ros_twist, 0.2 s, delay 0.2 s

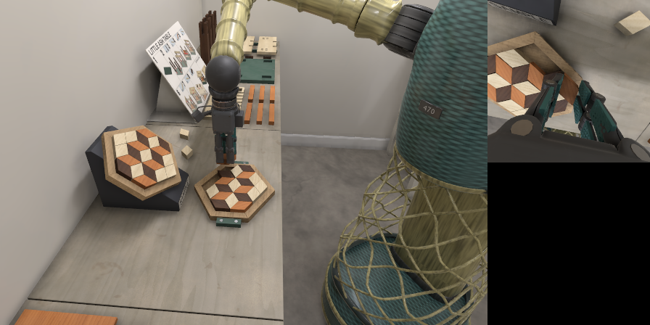R 638 -245 71, -1 0 -100, -50 -87 1, 30. Base. Camera 900 472 584, -33 -74 -58, -92 40 0

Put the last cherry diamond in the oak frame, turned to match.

twist: {linear: {x: 0.001, y: -0.002, z: -0.003}, angular: {x: 0.00, y: 0.00, z: 0.00}}
gripper: {position: 0.021}
cmd_vel: {linear: {x: 0.000, y: 0.000}, angular: {z: 0.00}}
